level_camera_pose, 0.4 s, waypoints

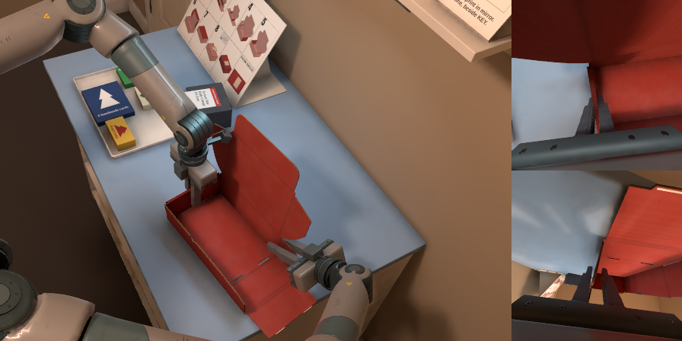R 146 1094 654, -53 53 66, -78 1 -63, 22. L -66 1108 788, 0 100 0, 63 0 -77, 9. Base. Camera 1900, 7 78 62, 100 -8 0
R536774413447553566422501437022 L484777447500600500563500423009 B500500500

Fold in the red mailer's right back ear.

R553773395447553566424503436022 L484777447500600500563499422005
